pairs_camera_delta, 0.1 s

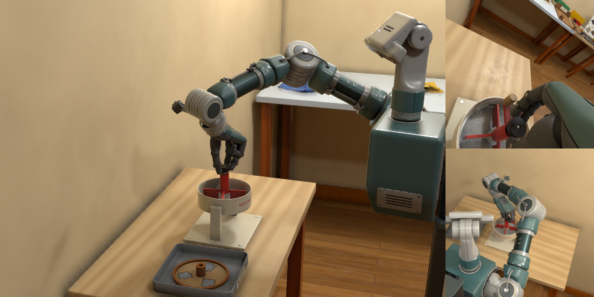R 4 48 1698, -1 94 34, 61 -26 74, 27, tips 15 26 124, 24 67 125, 6 68 125, -11 43 56, -22 42 51. Base. Camera 826, 0 -94 -35

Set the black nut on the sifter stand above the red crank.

position x=+0 y=+0 z=+0 rotation rx=+0.0 ry=+0.0 rz=-0.1 grip=+4 thumb thumb_x=+0 thumb_y=-2 thumb_z=+0 index index_x=+0 index_y=+2 index_z=+0 middle middle_x=+0 middle_y=+1 middle_z=+0 ring ring_x=+0 ring_y=+0 ring_z=+0 little little_x=+0 little_y=+0 little_z=+0 | base forward=+0 left=+0 turn_left=+0.0
